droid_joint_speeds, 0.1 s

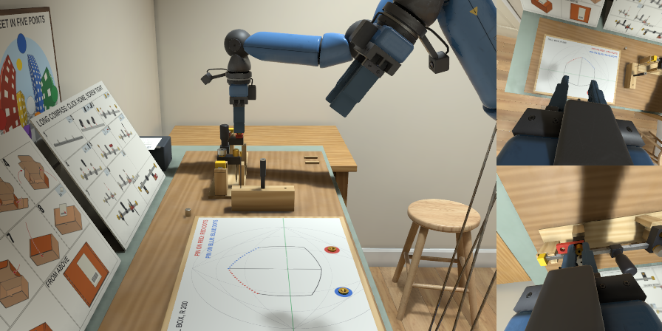R joints 13 37 57 0 -94 165, 636 -343 127, 1 0 -100, -3 100 0, 15. L joints 10 -1 145 6 -108 -6, 458 257 320, 59 0 -81, 0 -100 0, 40. Torso joints 826. Base. Camera 574 1010 475, 3 -95 -32, -100 -3 -1

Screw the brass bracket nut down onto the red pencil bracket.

[0.00, 0.00, 0.00, 0.00, 0.00, 0.00, 0.70, 0.00, 0.00, 0.00, 0.00, 0.00, 0.00, 0.58, 0.000, 0.000, 0.000, 0.00]
